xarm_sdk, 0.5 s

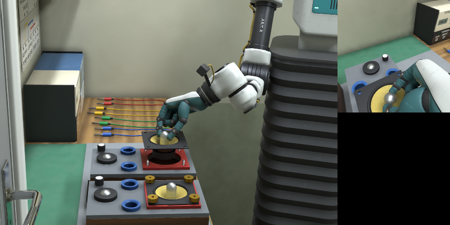R 499 -392 181, 54 -25 -80, -42 -91 0, 9, tips 15 30 124, 16 62 125, 6 45 63, -10 43 56, -22 42 51. Base. Camera 1743 -95 697, -92 -21 -34, -24 97 4
arm.set_servo_cartesian([499.2, -391.7, 180.8, 179.9, -36.7, -24.7])
arm.set_gripper_position(81)
arm.move_thumb(15.0, 29.6, 124.4)
arm.move_index(15.7, 62.3, 125.5)
arm.move_middle(6.4, 45.3, 62.8)
arm.move_ring(-10.3, 42.8, 55.7)
arm.move_little(-22.1, 41.9, 51.0)
base.move(0.0, 0.0, 0.0)

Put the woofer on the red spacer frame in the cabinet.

arm.set_servo_cartesian([498.0, -391.4, 161.5, 180.6, -37.2, -26.7])
arm.set_gripper_position(0)
arm.move_thumb(17.8, 51.5, 117.3)
arm.move_index(19.2, 40.8, 116.9)
arm.move_middle(6.4, 45.3, 62.7)
arm.move_ring(-10.6, 42.2, 56.2)
arm.move_little(-21.5, 41.4, 51.2)
